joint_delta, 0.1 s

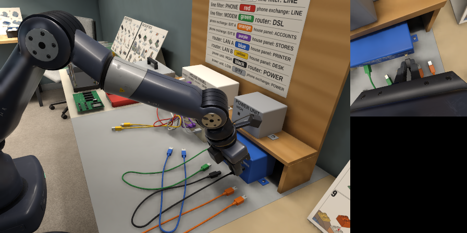R joints 27 52 58 16 49 -36, 667 -261 54, 43 1 -90, 2 -100 0, 13. Torso joints 372. Base. Camera 299 -643 486, 39 79 -48, 90 -44 1

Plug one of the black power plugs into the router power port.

R498507488498505505487 B500500500
